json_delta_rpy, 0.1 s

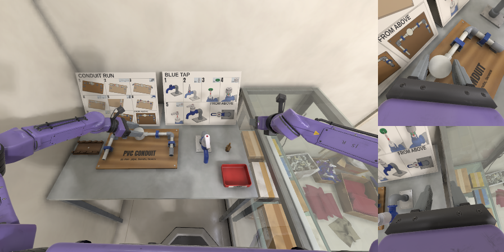R 560 -288 189, 68 2 -73, 3 -100 0, 46. L 608 286 52, 37 -60 -71, -85 -53 0, 56. Base. Camera 127 2 678, 64 2 -77, 2 -100 0

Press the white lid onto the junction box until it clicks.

{"left": {"position": {"x": 0.0, "y": 0.0, "z": 3.5}, "grip": 0.49}}
